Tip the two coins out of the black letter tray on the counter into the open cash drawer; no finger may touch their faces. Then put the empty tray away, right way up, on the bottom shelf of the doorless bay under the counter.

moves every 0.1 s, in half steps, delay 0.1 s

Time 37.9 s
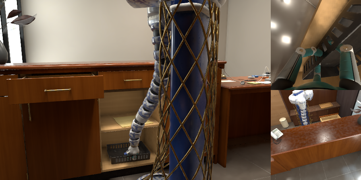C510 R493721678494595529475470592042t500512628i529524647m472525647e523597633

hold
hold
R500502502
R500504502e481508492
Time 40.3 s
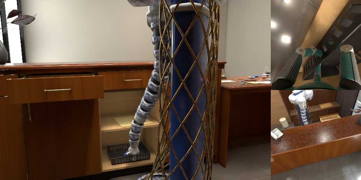C510 R494722678494595530474469592043t500512627i529525647m472526647e519596633

Re497508493
Re497508493
Re497508493
Re497508493
Re497508493
Re497508493
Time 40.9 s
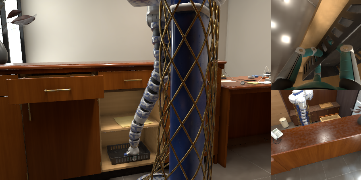C510 R494722678494595530475469592043t500512627i529525647m472526647e518596633

Re499508494
Re499508494
Re499508494
Re497506495
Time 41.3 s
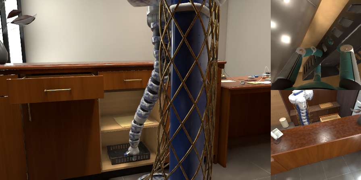C510 R494722678494595530475469592042t500511627i529525647m472526646e518597633

Re497506495
Re497506495
Re499508494
Re499508494
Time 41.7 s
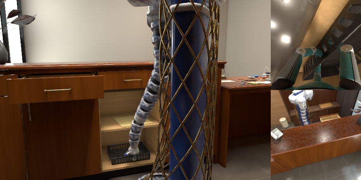C510 R494722678494595530475469592043t500512627i529525647m472526646e518596633

Re499508494
Re499506496
Re497506495
Re497506493
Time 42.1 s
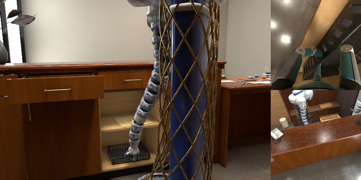C510 R494722678494595530475469592043t500512627i529525647m472526646e518597633

Re497508493
Re499508494
Re499508494
Re499508494
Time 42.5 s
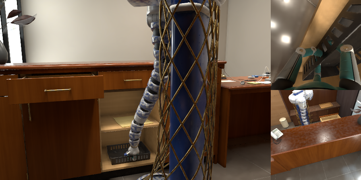C510 R494722678494595530475469592042t500511627i529525647m472526646e518597633

Re499506494
Re497506495
Rt500482516i515509501m485509501e497506495
Rt500486510i516508501m484507501e497506493
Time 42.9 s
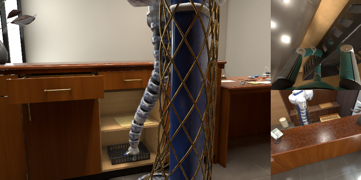C510 R494722678494595530475469592042t500511627i529525647m472526646e518597633

Rt500491503i519503501m480501501e499508494
R497500497498500500500t500490502i518503499m481502499e497504495
R498500500498500500500t500490502i512503498m484503498e497500497
Rt500485507i506503499m486504497e498502500
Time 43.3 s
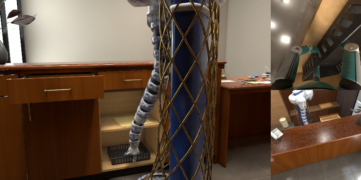C510 R493723678494595530475469592062t500499636i550530648m451531648e518597632

Rt500484508i501501499m493503497
Rt500488507m501500500
Ri499499500m505498501
Ri500499500m505497501
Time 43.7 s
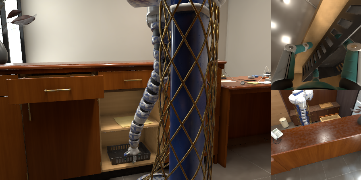C510 R493723678494595530475470592087t500479645i555533647m440535645e518597632

hold
hold
hold
Re504498507
hold
